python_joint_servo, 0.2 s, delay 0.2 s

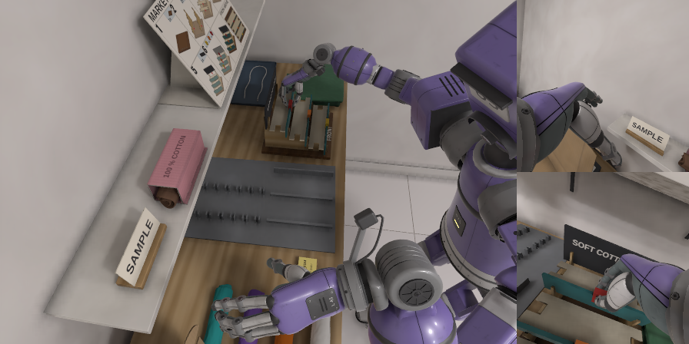R joints 3 60 39 72 80 -67 -16, 370 -630 160, 8 23 -97, 95 -30 1, 8, tips 15 35 124, 24 57 125, 7 58 125, -10 43 56. L joints 74 34 -13 126 24 -96 82, 551 206 518, 70 -46 -55, -68 -66 -31, 96, tips 15 12 123, 21 -106 124, 4 -106 125, -13 -107 122. Torso joints 486. Base. Camera 525 405 1026, -1 -63 -77, -100 7 -5
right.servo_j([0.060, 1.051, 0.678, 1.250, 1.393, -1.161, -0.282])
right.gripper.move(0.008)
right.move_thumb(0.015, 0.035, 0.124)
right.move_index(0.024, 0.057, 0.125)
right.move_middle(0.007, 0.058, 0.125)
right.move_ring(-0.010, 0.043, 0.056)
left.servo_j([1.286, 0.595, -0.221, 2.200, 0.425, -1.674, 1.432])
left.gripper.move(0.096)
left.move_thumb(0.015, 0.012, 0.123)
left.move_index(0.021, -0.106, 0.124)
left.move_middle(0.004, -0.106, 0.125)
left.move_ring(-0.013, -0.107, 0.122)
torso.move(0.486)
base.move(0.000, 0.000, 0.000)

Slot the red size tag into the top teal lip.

right.servo_j([0.123, 1.049, 0.657, 1.147, 1.476, -1.199, -0.340])
right.gripper.move(0.000)
right.move_thumb(0.017, 0.052, 0.118)
right.move_index(0.022, 0.048, 0.122)
right.move_middle(0.006, 0.051, 0.122)
